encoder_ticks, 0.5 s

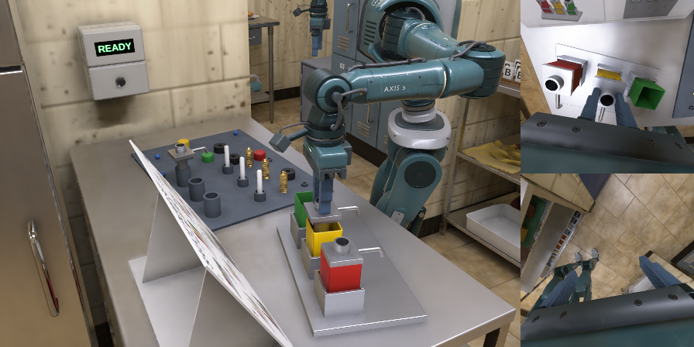R joints -4 102 5 124 100 -84 34, 332 -379 1088, 0 0 -100, 0 -100 0, 110. L joints 96 116 -94 86 88 -90 -7, 180 685 1043, 1 0 -100, 39 -92 0, 28. Torso joints 488. Base. Camera 102 1427 1475, 22 -87 -45, -97 -24 -2
2000,3204,2101,3460,3183,1095,2440,110,3138,3373,974,3025,3044,1020,1964,28,488,0,0,2048

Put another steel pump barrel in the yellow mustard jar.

2001,3203,2099,3459,3182,1094,2439,110,3137,3422,958,3105,2999,1087,1990,22,488,0,0,2048
